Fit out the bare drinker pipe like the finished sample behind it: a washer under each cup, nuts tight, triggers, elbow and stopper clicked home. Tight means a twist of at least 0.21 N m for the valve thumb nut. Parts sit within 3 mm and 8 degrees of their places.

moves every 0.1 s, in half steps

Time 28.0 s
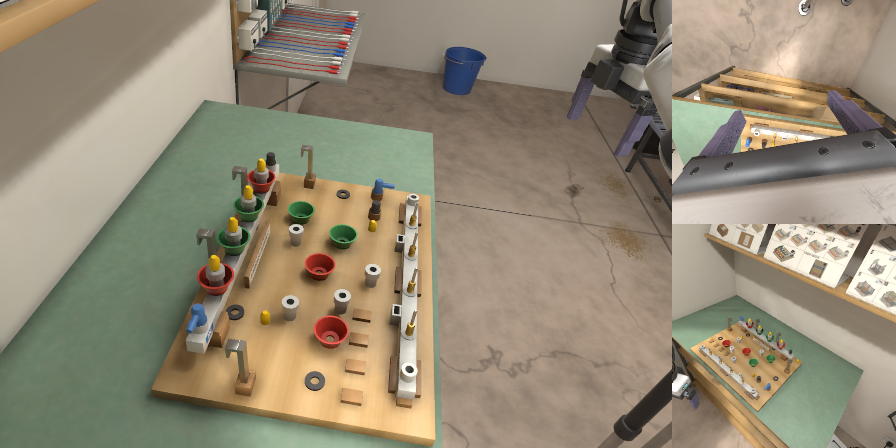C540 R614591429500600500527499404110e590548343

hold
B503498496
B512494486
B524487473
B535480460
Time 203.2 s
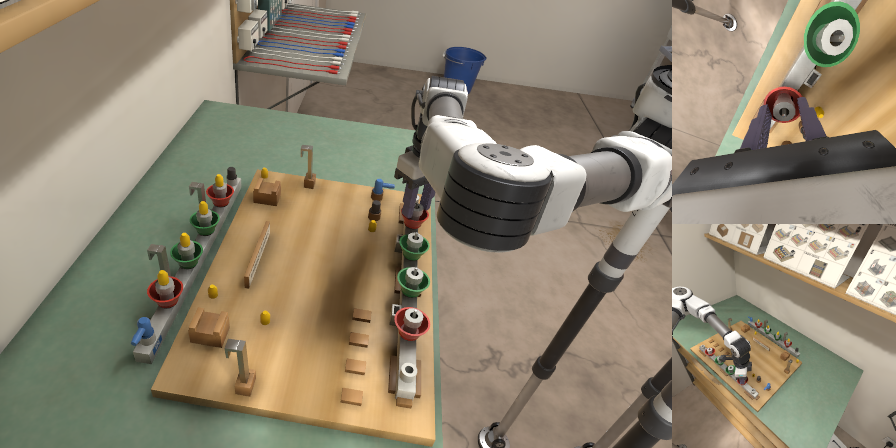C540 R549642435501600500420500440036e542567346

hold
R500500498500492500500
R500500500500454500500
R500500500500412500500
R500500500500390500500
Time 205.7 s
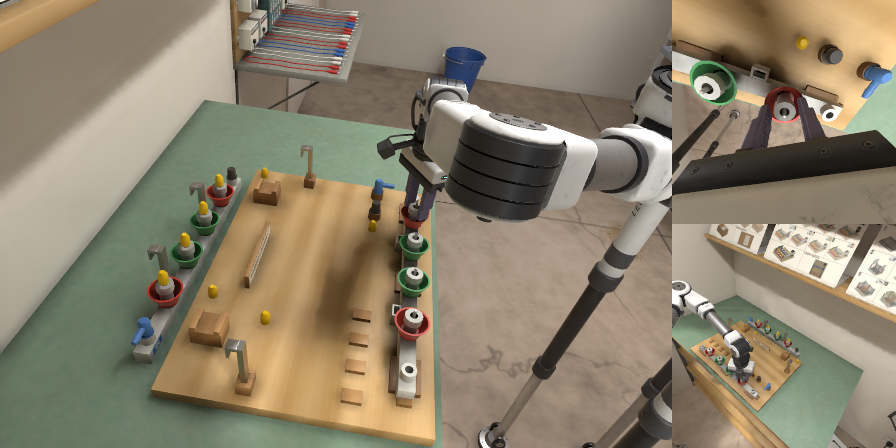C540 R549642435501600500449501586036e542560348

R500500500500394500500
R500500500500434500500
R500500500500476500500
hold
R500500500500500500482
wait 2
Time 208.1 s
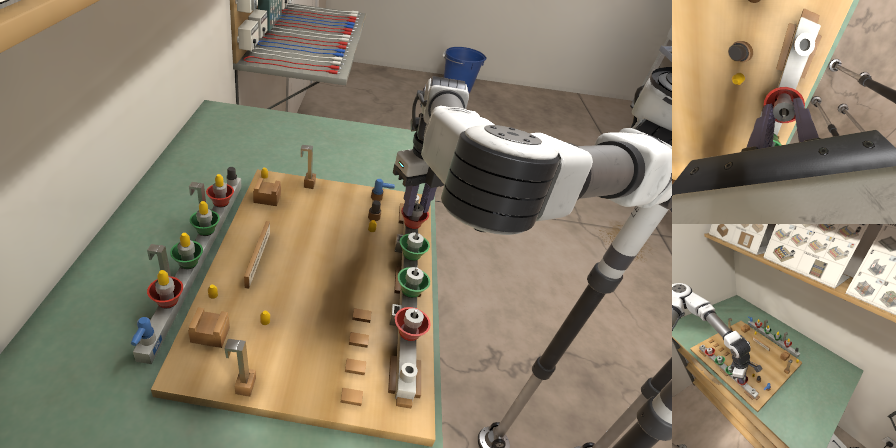C540 R549642435500600500595500530026e542563347

R500500498498614500500
R500500498498612500500
R500500498498612500500
R500500498500614500500e501510496
R500500498500614500500
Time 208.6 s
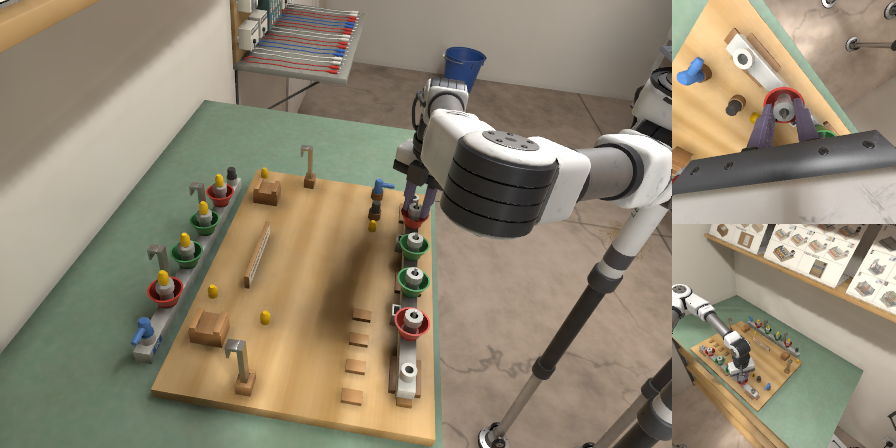C540 R549642435500600500574500433026e542564347

R500500498498614500500
R498500498498614500500
R498500498498614500500
R498500498498612500500e498508498
R500500500500614500500
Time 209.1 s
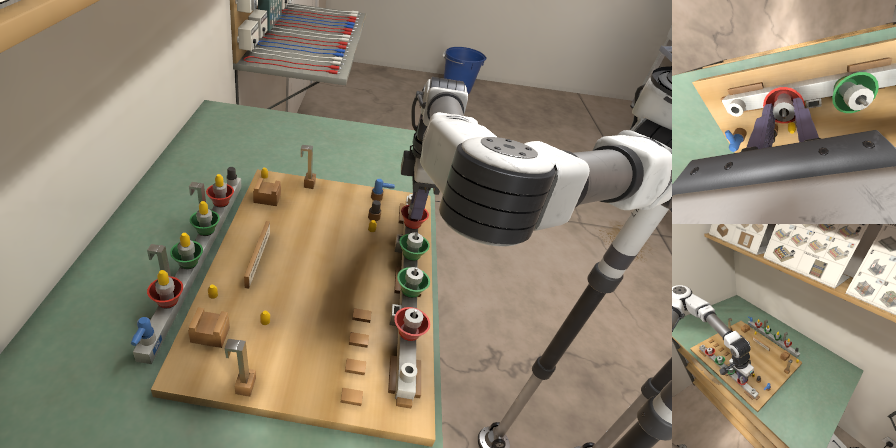C540 R549642435501600500480500402027e542566346

R500500500500616500500
R500500498500610500500
R500500498498570502500
R500500500500528502500
hold
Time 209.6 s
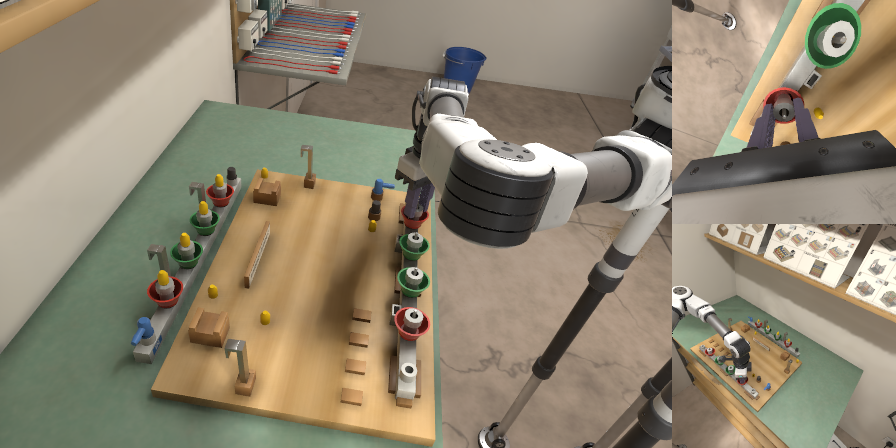C540 R549642435500600500421500439026e542566346

R500500500500502500492
R500500500500502500512
hold
hold
hold
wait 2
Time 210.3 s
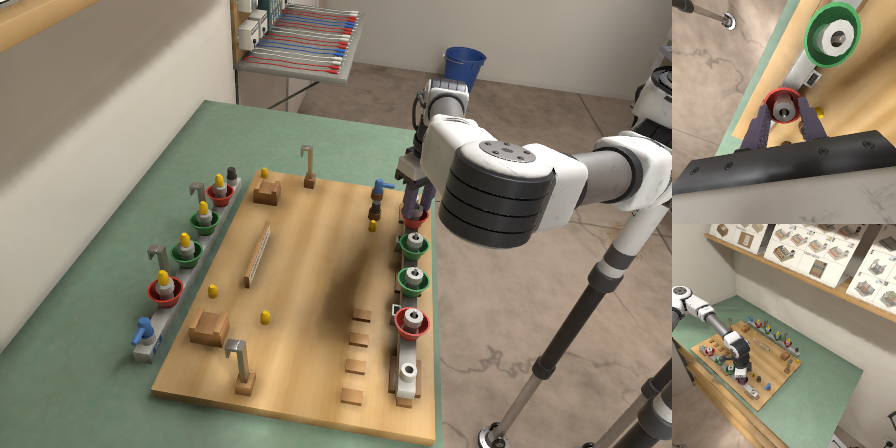C540 R549642435500600500420500440038e542566346

hold
hold
R498474500
R492450503500498500493
R468448516500488500500
R441462533500478500500
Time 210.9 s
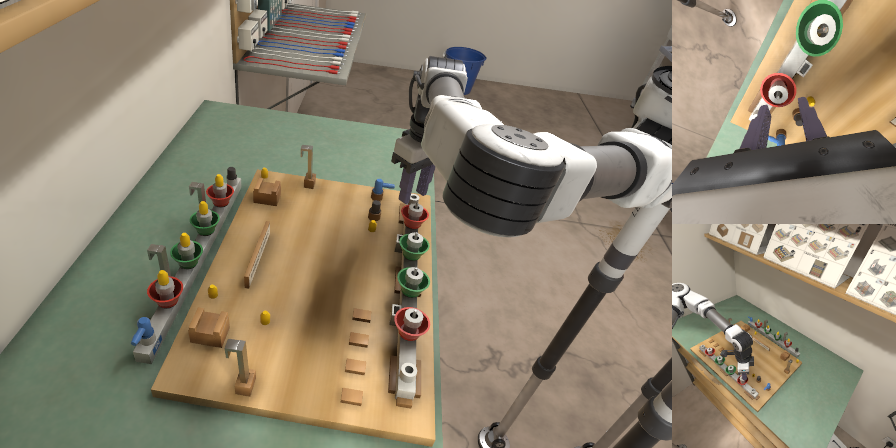C540 R545634437500600500424500435038e542562347

R420476546500468498500
R407484553500464500500
R401488552500462500500
R398490554500462502500
R398494554500462502500
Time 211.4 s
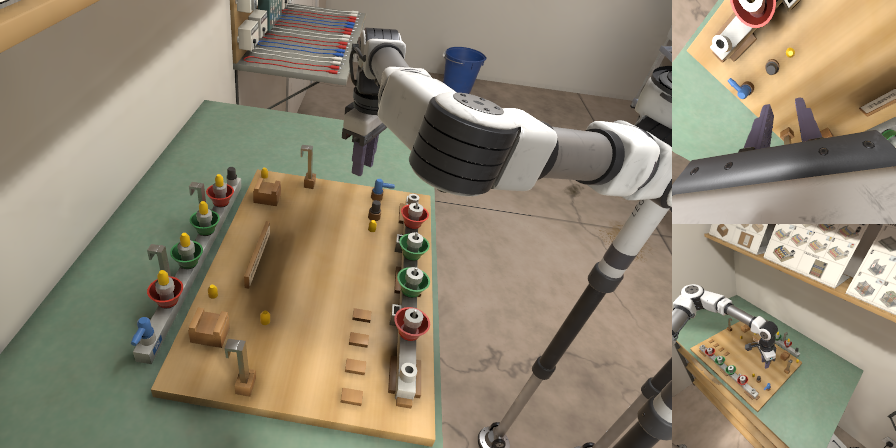C540 R520630451501600500449500414031e535561361

R398494554500460502500
R398494554500460502500
R398494554502462502500
R400496554502462502500
R400498554500462502500
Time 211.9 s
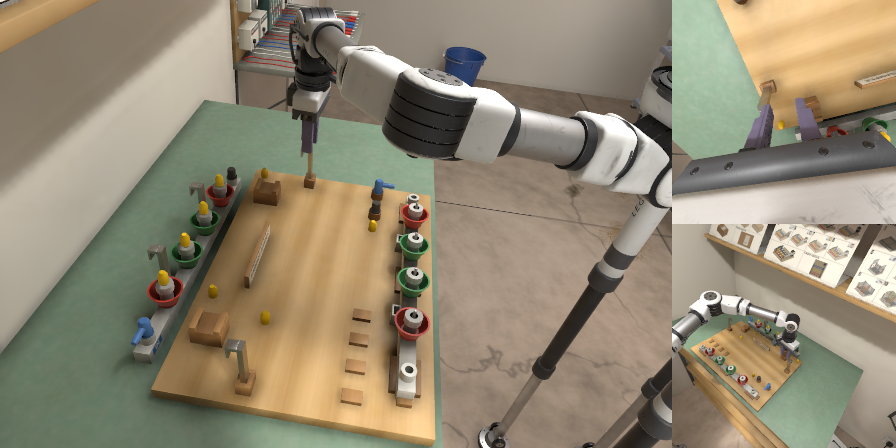C540 R493628466501600500482500402031e530564380

R400506556500462502500
R403520552500462502500
R416548544500468502500
R435572534500476502500
R463580520500486502500
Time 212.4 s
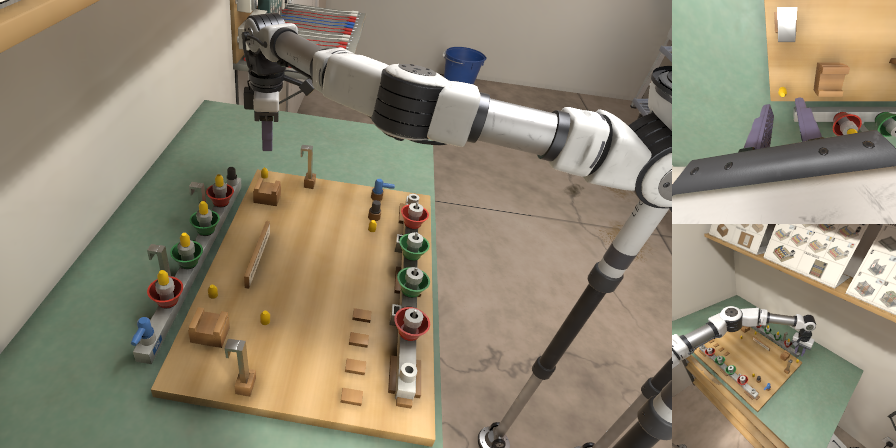C540 R472639478501600500511500401031e529573407

R485572506
R496544499
hold
R500502500
hold
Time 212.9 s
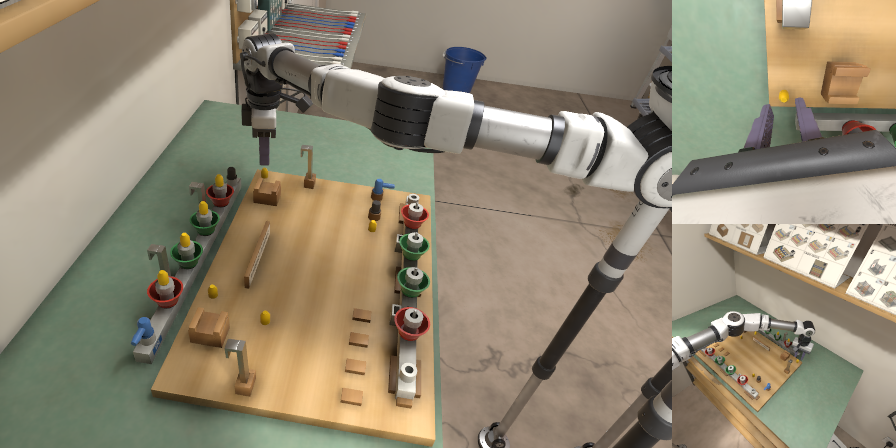C540 R471646478501600500511500401031e529578409

R500504500
R500518500
R500534500
R502540500
R500538500
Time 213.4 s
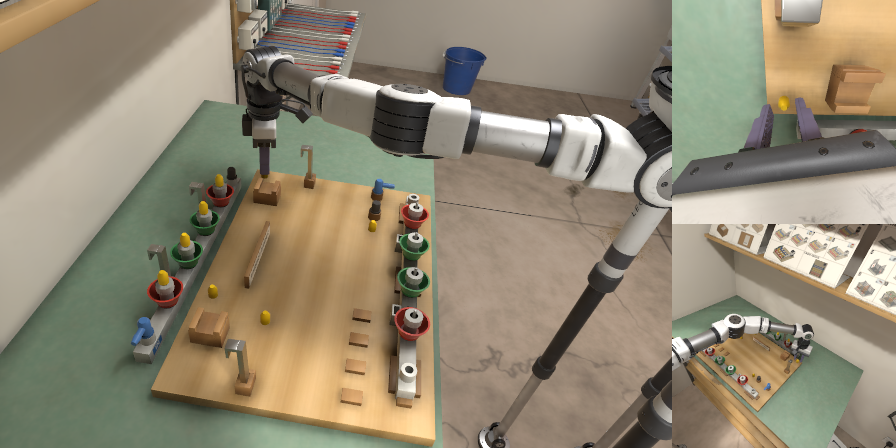C540 R471653478501600500511500401031e529581410

R500530500
R500520500
R500508500
hold
R500500500500500502477
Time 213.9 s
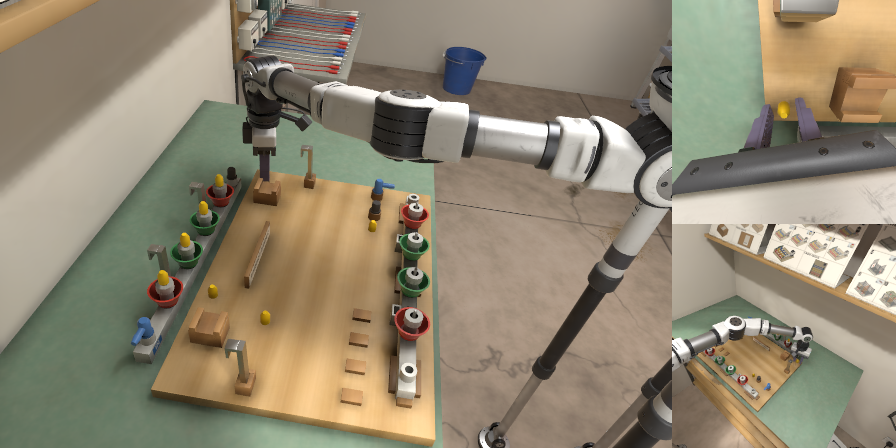C540 R471657478500600500511500401031e529583410

hold
hold
hold
hold
hold
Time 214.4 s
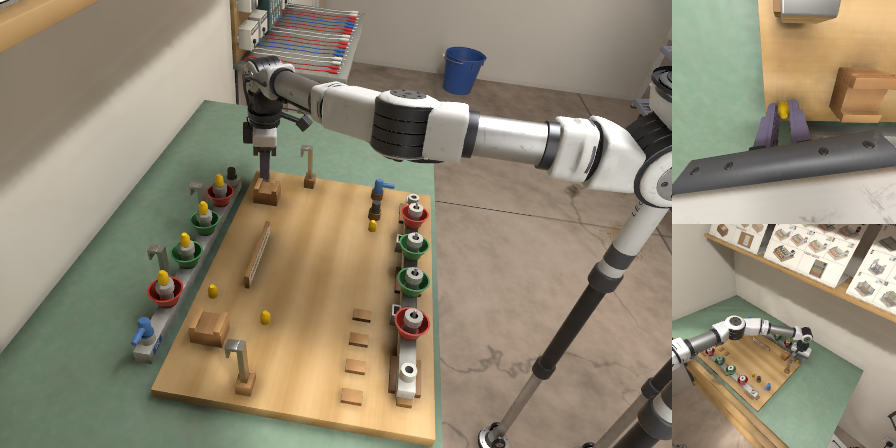C540 R471657478500600500511500401015e529583410

hold
hold
R507472491
R515444478
R528436451
R543448431
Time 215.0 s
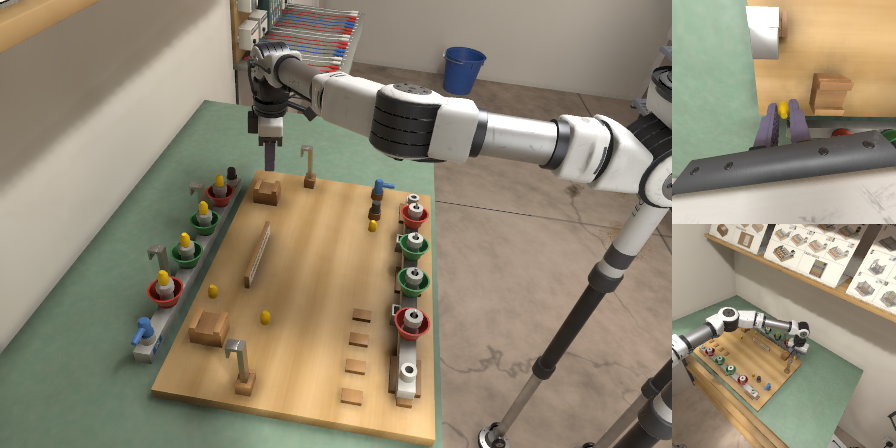C540 R475646471499600500511500401015e528577400

R551464418
R555474412500500498500
R558480411
R558482411
R558482411500500498500
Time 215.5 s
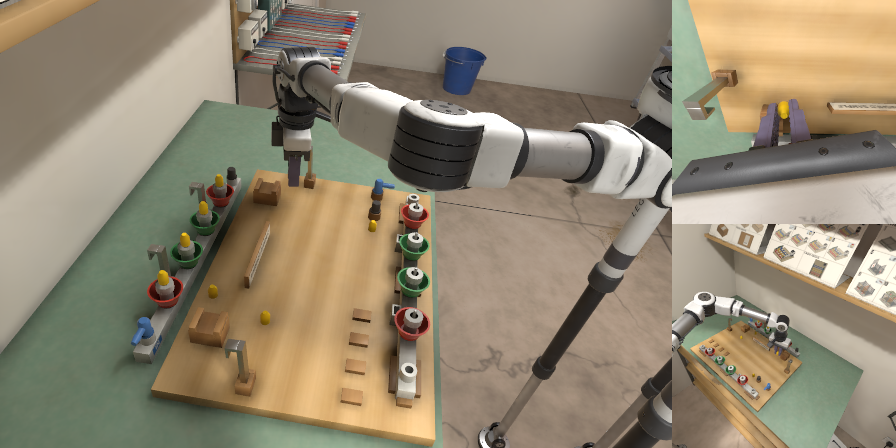C540 R490640448499600500511500401015e531568370

R556484410
R556484410
R556484410
R558484411
R558484411
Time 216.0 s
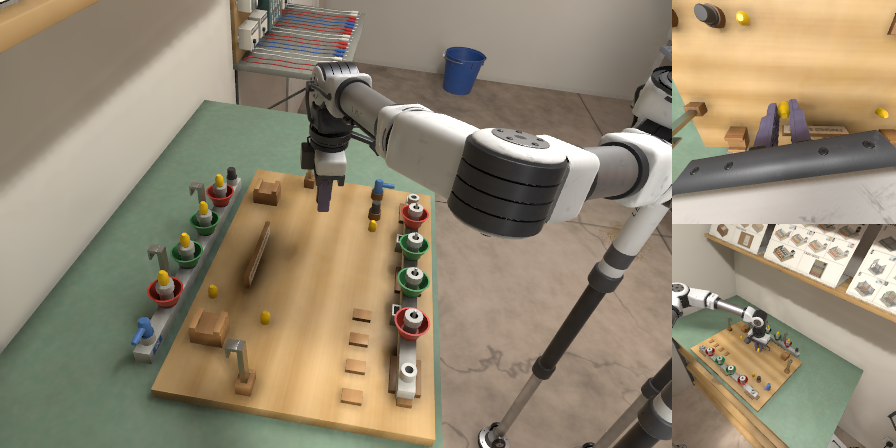C540 R505635424499600501512501401015e543562345

R556482410
R556484408
R558484409
R558484411
R556484410
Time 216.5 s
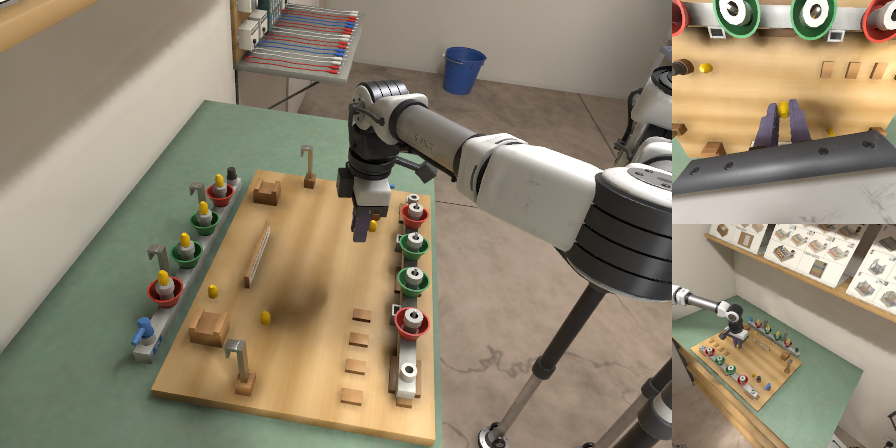C540 R520631400499600501511501401015e563558324

R556484410
R558486409
R558488411
R556498410
R553510416
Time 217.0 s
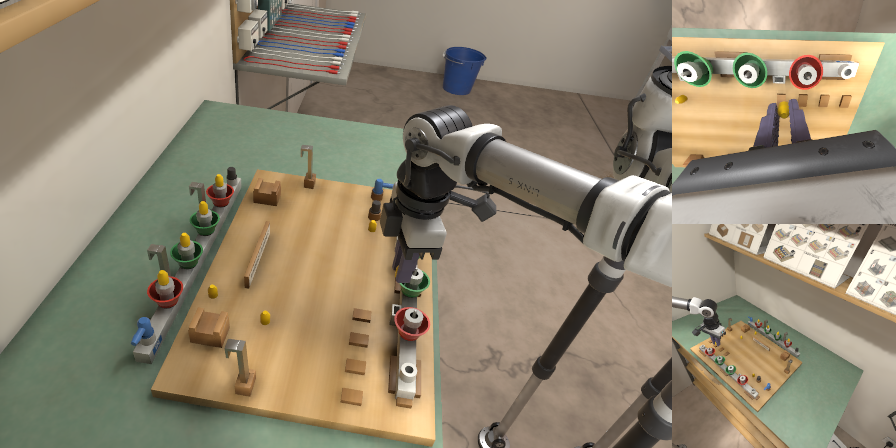C540 R535629376500600501511501401015e592556310

R540528437
R525538461
R510528483
hold
hold
hold
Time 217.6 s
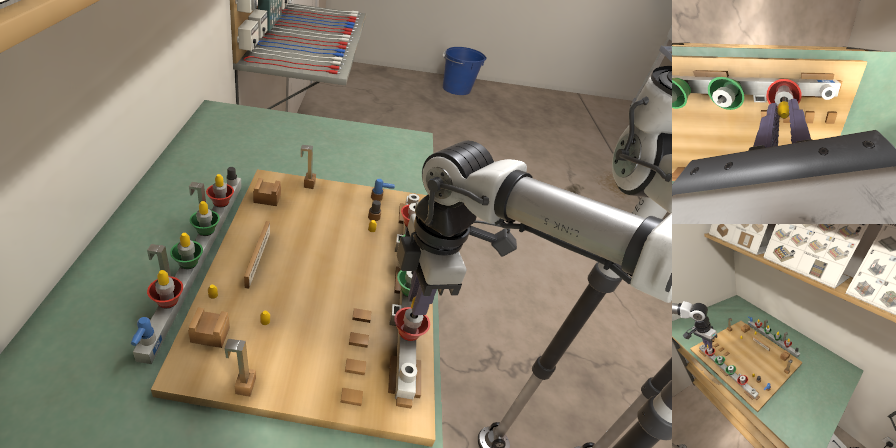C540 R540634369500600501512501401015e604560306

R500508500
R500514500
R500518500
R500516500
R500516500
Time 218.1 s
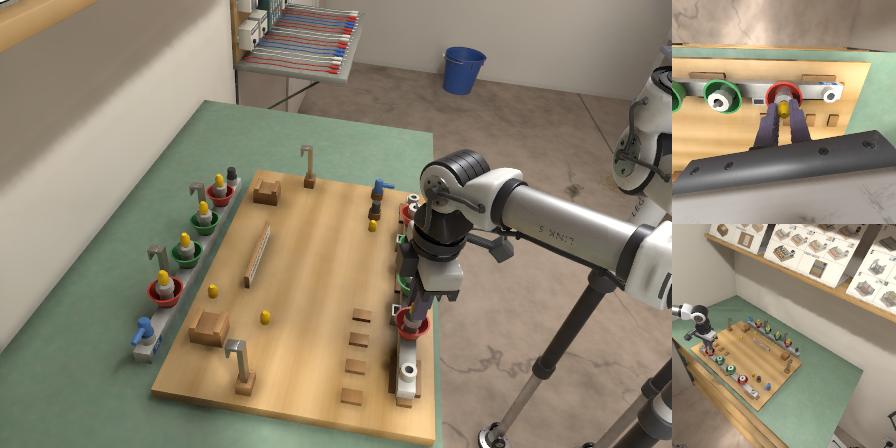C540 R540638369500600501511501401015e603561306

R500516500
R500520500
R500522500
R500522500
R500522500
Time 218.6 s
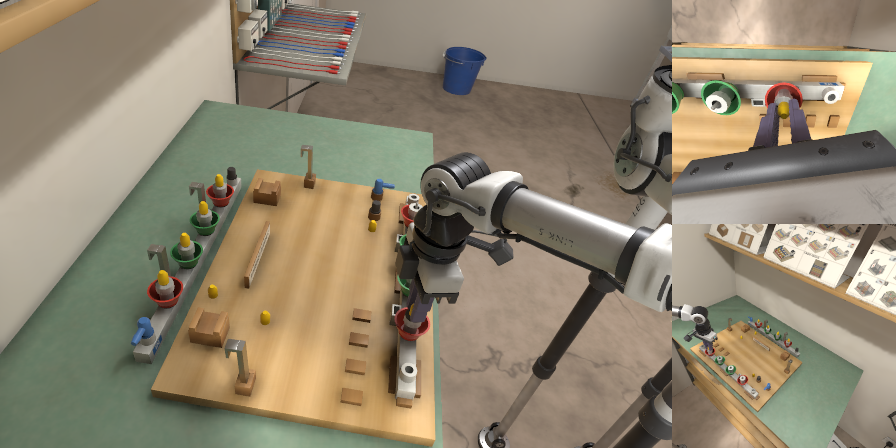C540 R540638369499600500511501401015e603562306

hold
hold
R500506500
R500496500
R500492500
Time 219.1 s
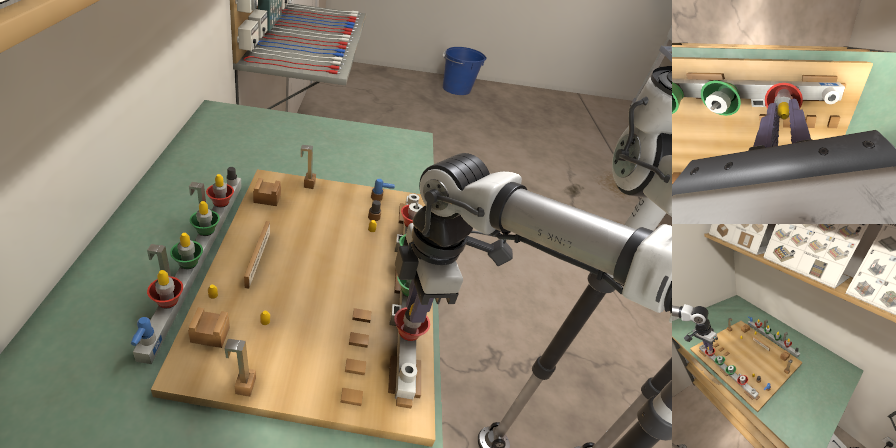C540 R540638369500600501511501401015e603562306

hold
R500496500
hold
hold
R500502500
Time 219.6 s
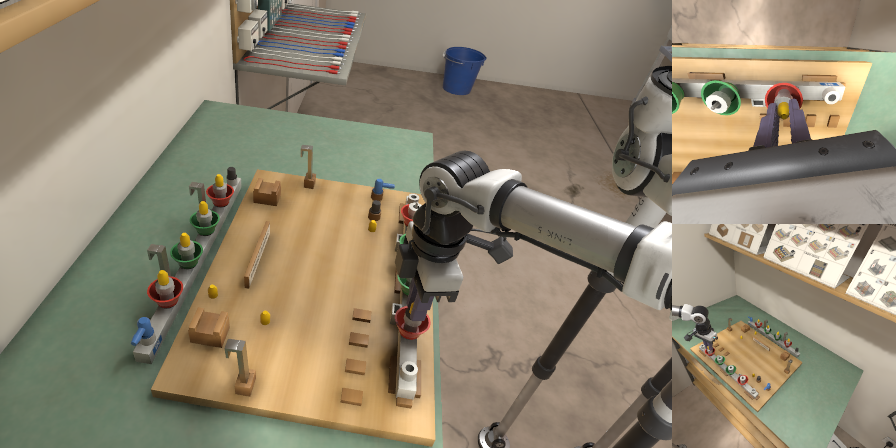C540 R540638369500600500511500401015e603561306

R500506500500500500510
R500504500500500500508
hold
hold
hold
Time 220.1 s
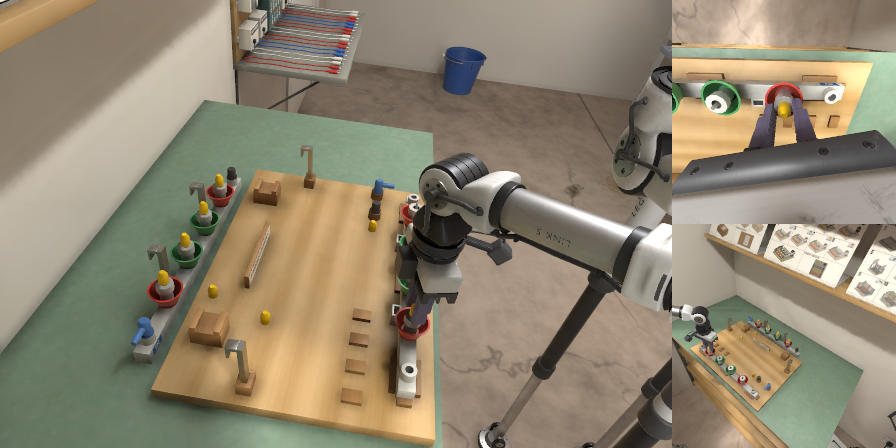C540 R540639369500600500511500401023e603562306

hold
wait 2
R500474500
R496450499
R475454503
R449476506
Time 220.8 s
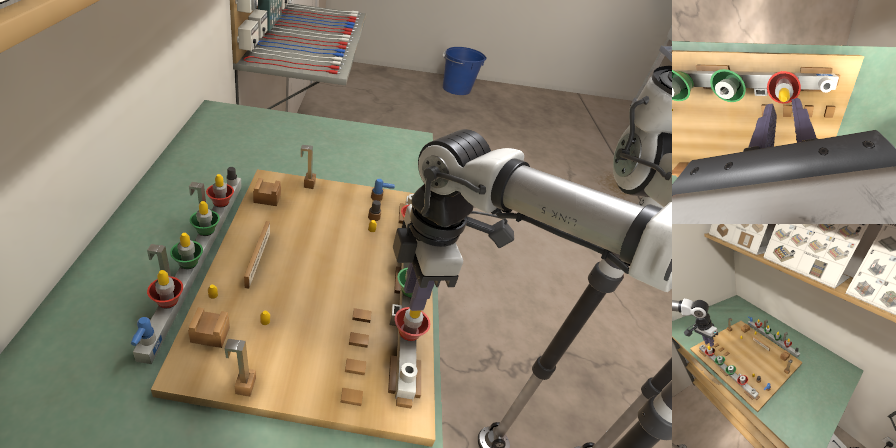C540 R536631369500600500512500401023e602558307

R420500510
R401514514
R395524515
R394528513500500500508
R394530513
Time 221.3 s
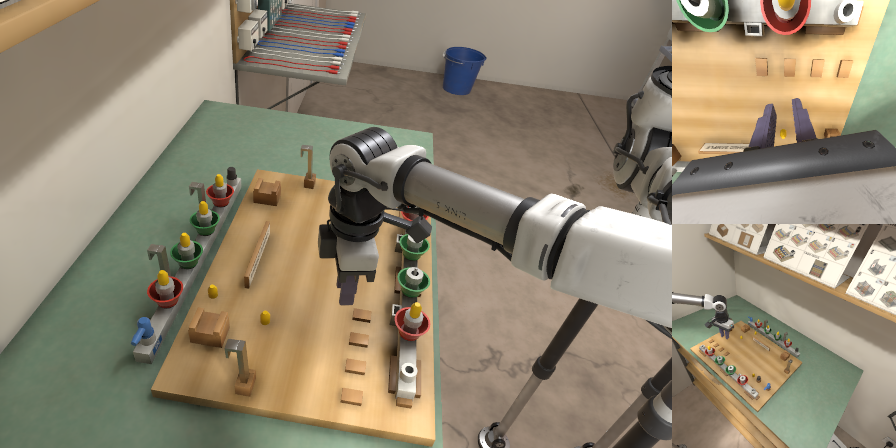C540 R510635373501600501511501401023e580562313

R394532513
R396534513
R400536511
R418540510
R441538507
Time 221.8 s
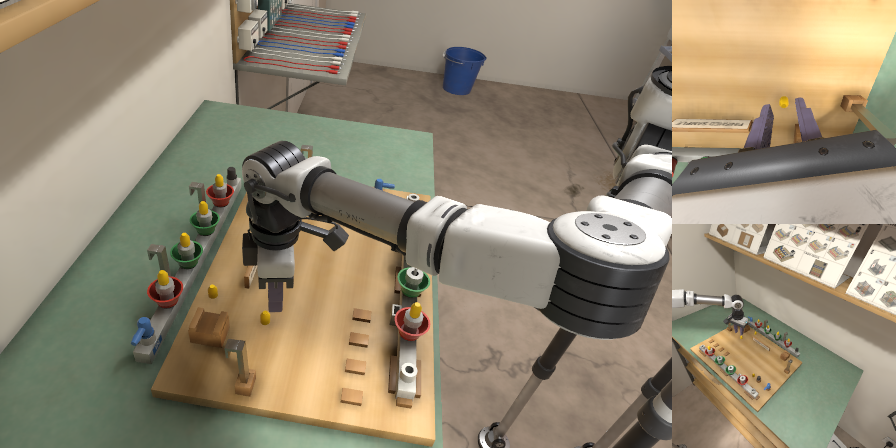C540 R485645376501600501511501401031e560570324

R467524504
hold
hold
hold
R500518500
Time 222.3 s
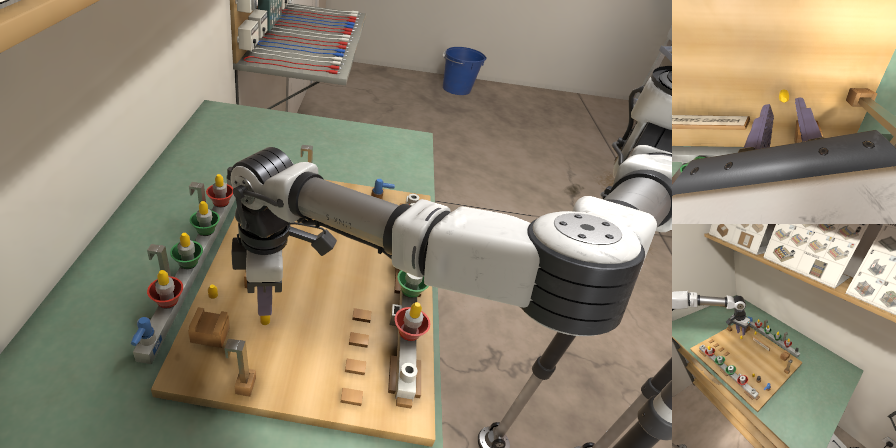C540 R483647376500600501511501401031e557572327

R502536498500500498500
R502542500
R500536500
R500526500
R500518500
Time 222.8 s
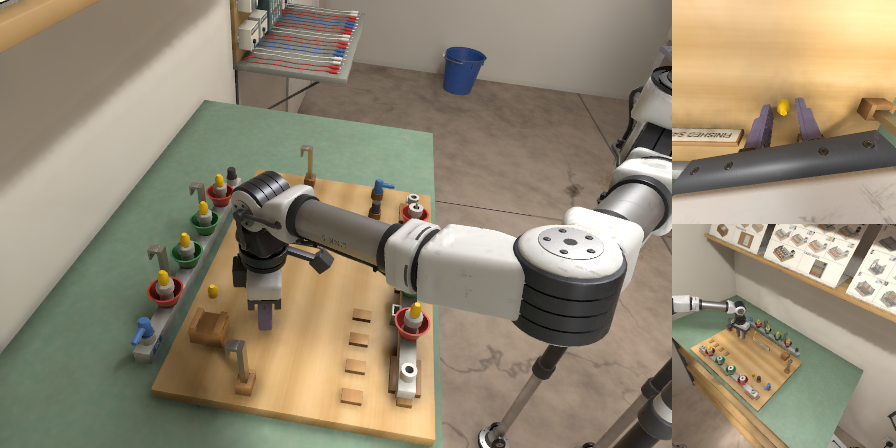C540 R483656376501600501511501401031e556577327

R500510500
hold
hold
R502500500500500500477
hold
R500500500
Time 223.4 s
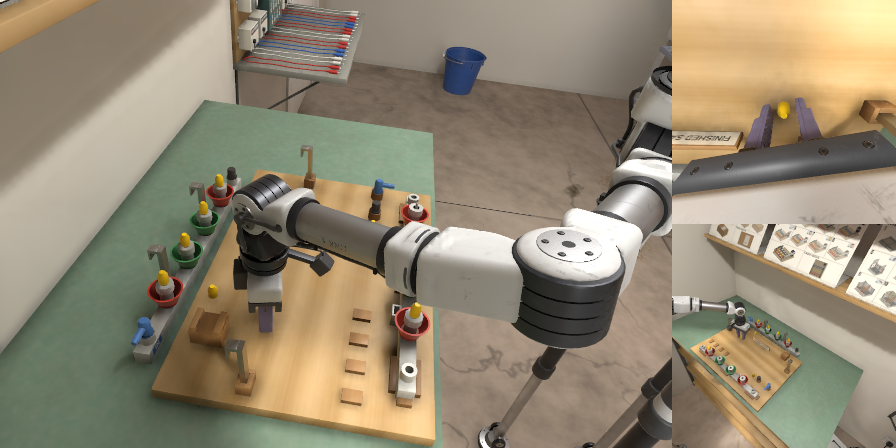C540 R483657376501600501511501401031e556577327

hold
hold
hold
hold
hold
R514480504
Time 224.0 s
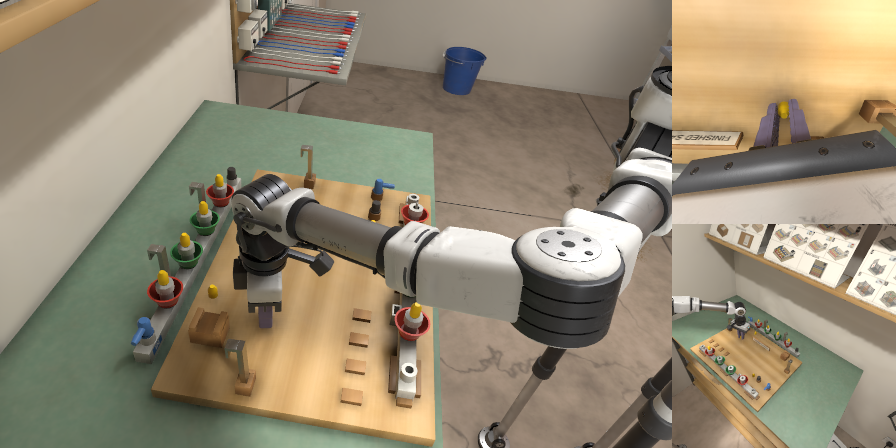C540 R483656376501600501511501401015e556577327

R529458508
R557450513
R578452518
R592458522500500500500
R596462524
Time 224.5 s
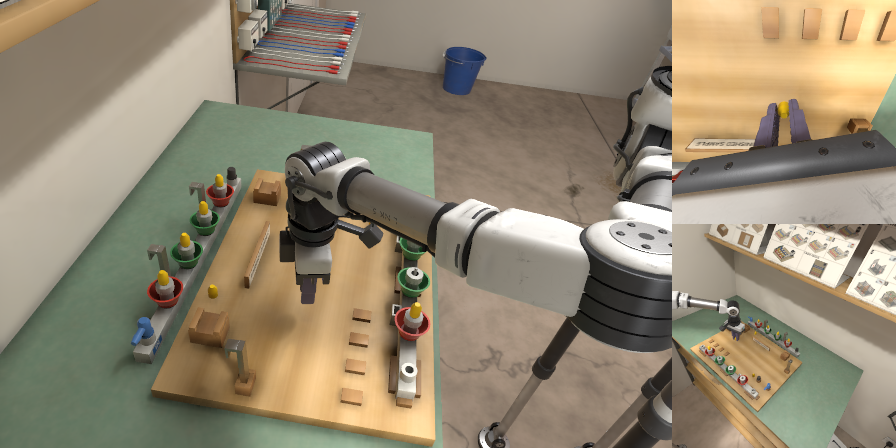C540 R502644381500600500511500401015e565568320

R597464526
R597466526
R598466524
R598468524e547480478
R598470524
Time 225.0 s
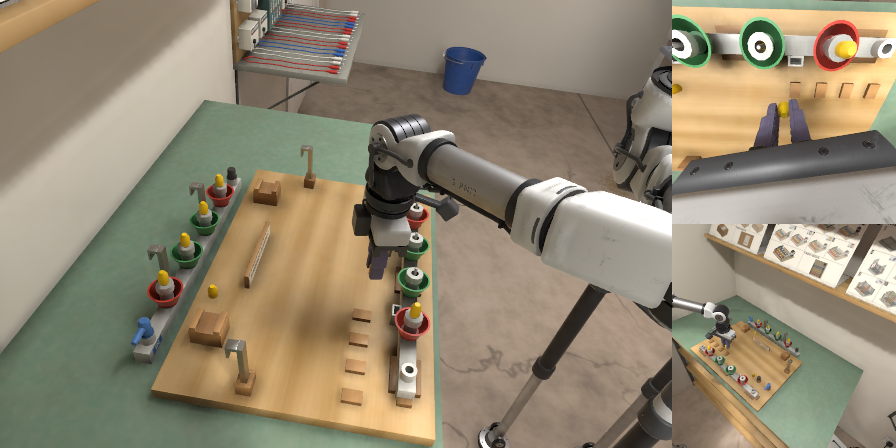C540 R528635387500600500511500401015e578561314

R596476524
R578492520
R557506515
R529508508
R510502503502500500500
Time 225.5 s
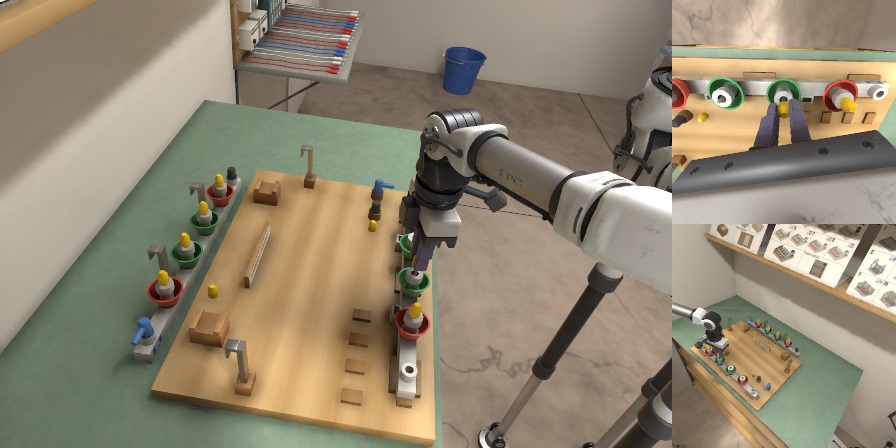C540 R543634391501600500511500401015e584558312

hold
hold
R500506500
R500512500
R500518502
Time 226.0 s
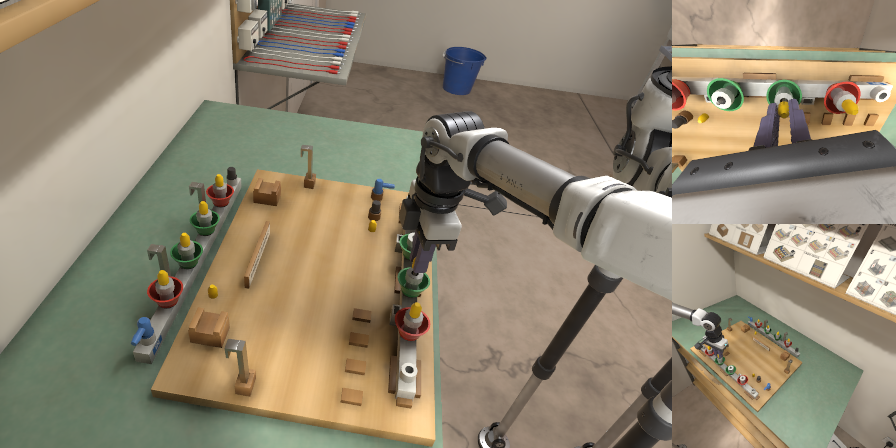C540 R543636391501600501511501401015e584559312

R500522500
R500522500
R498518500500498502500
R498518500
R498522500500500500500
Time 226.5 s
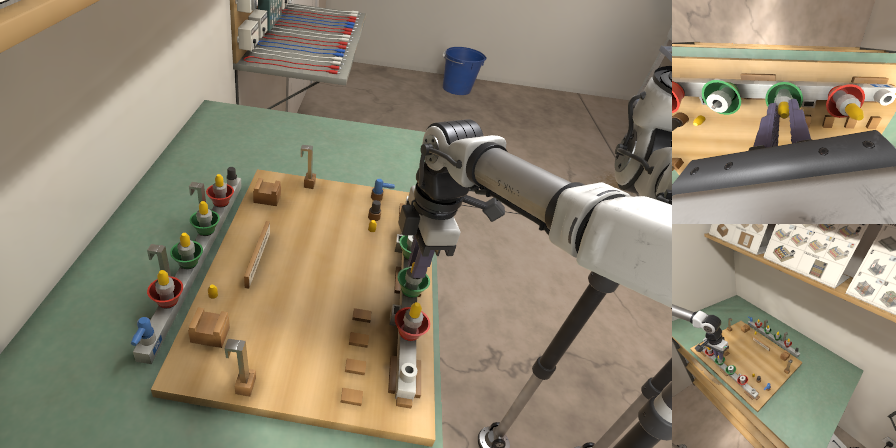C540 R543638391499600501512501401015e583560312

R500524500
hold
hold
hold
R500504500
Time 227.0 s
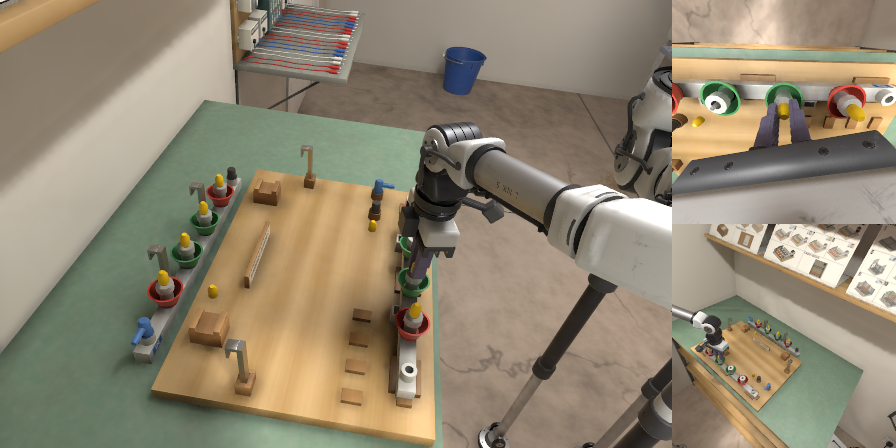C540 R543639391499600500512501401015e583561312

R500494500
R500492500
hold
hold
hold
R500502500
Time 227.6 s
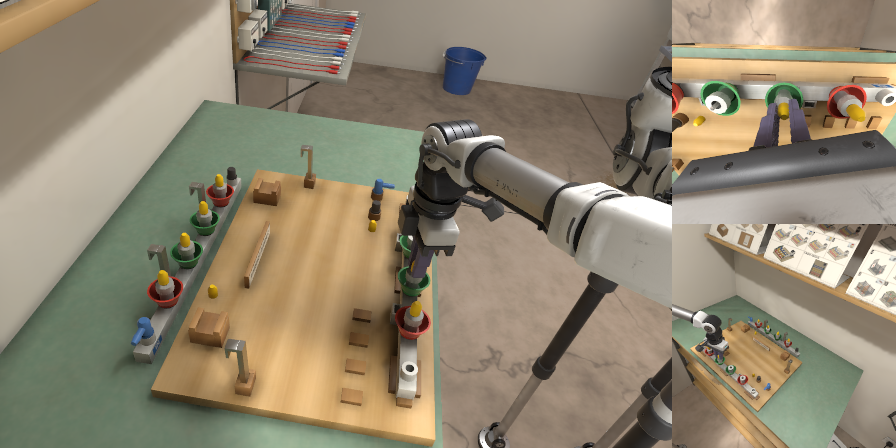C540 R543638391500600500512500401015e584560312

R500506500500500500510
R500506500500500500508
hold
hold
hold
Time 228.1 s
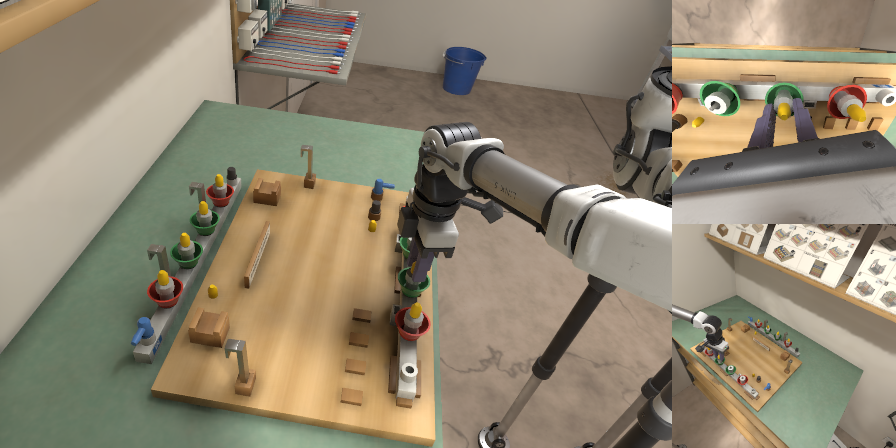C540 R543639391500600500512500401023e583561312

hold
hold
hold
R496472499500500500509
R488446498
R460446497
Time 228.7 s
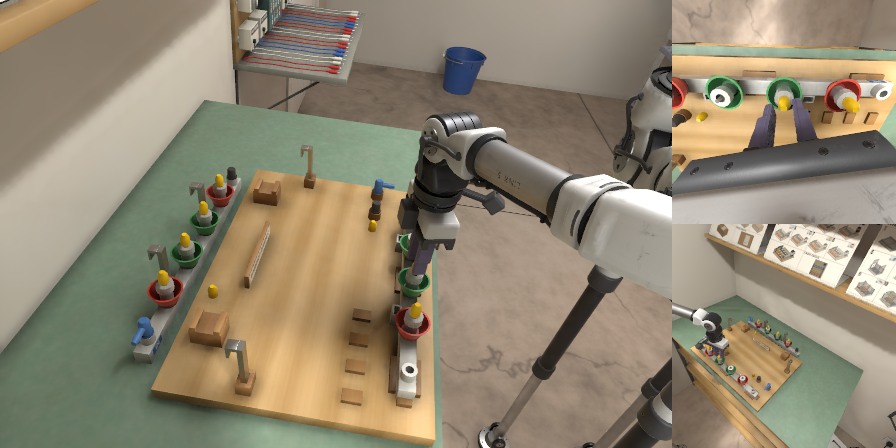C540 R542633391500600500512500401031e584558312

R430464497
R408486496
R398504497
R394516497
R394522497
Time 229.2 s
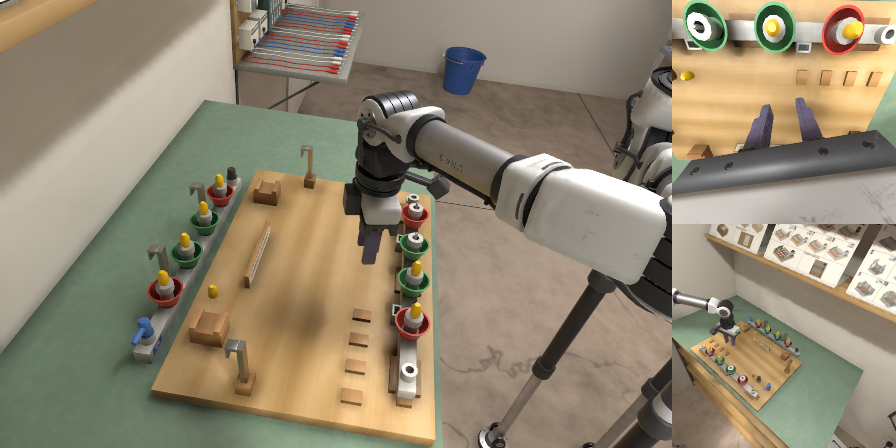C540 R518630390500600501512501401032e572559318

R394524495
R394524495
R392524496
R392524496
R394526497
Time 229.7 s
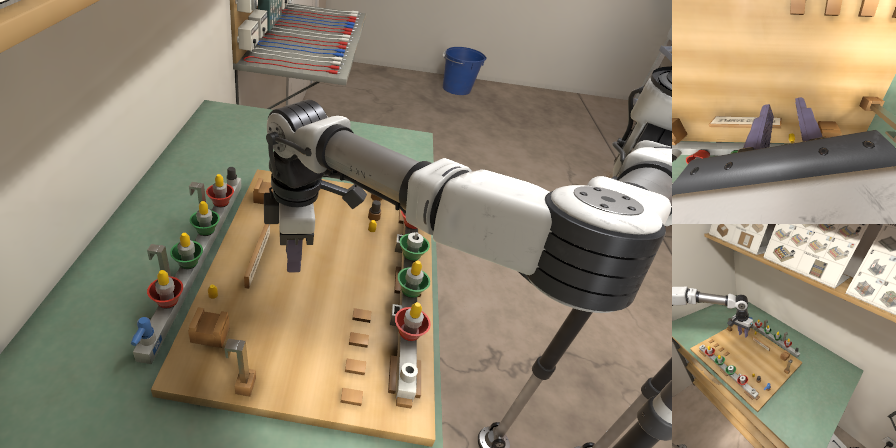C540 R490636389501600501512501401032e556566329

R394524497
R394528497500500500500
R398532495
R418536496
R440534498
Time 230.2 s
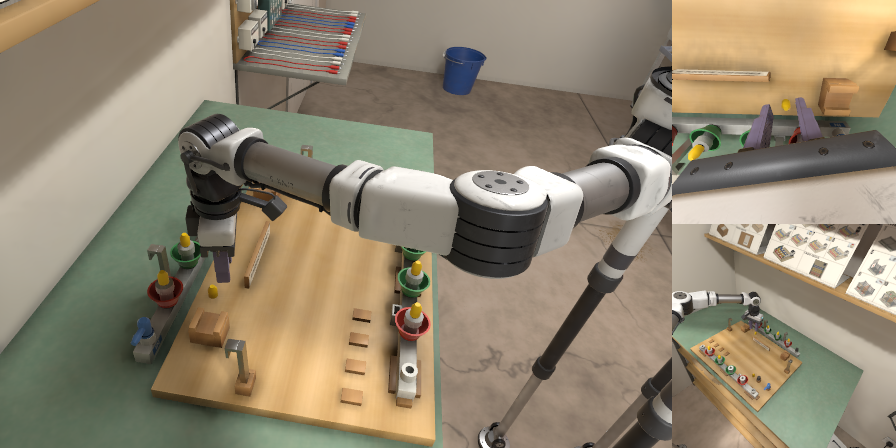C540 R463644389501600501512501401032e542574345

R468522498
hold
hold
R500500500
R500504500
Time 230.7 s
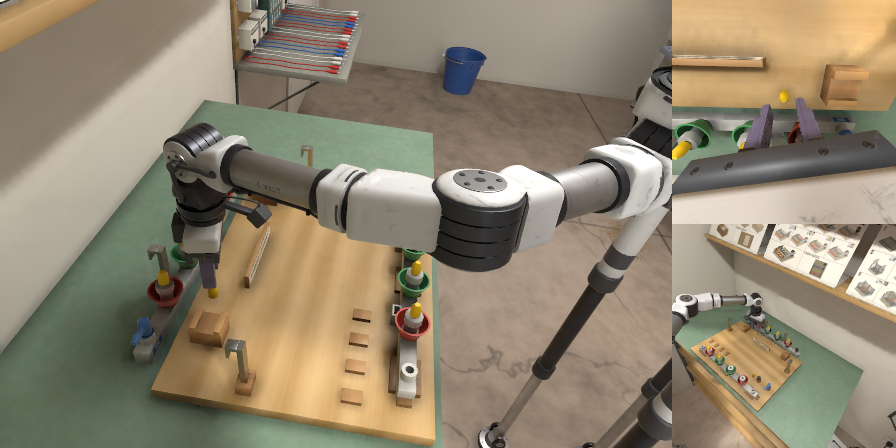C540 R459646388501600501512501401032e540576348

R500518500
R500534500
R500540500
R502536500
R502528500
